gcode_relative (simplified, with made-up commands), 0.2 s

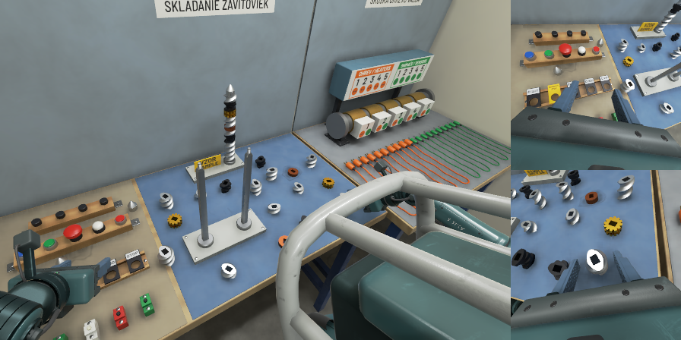R 437 -418 35, 71 29 -65, 37 -93 0, 62. L 452 296 144, 70 -28 -66, -37 -93 0, 62. Base. Camera 61 175 651, 65 -41 -64, -48 -87 7

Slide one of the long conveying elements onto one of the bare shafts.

T1 G91 G1 X0.7 Y-0.3 Z-10.3
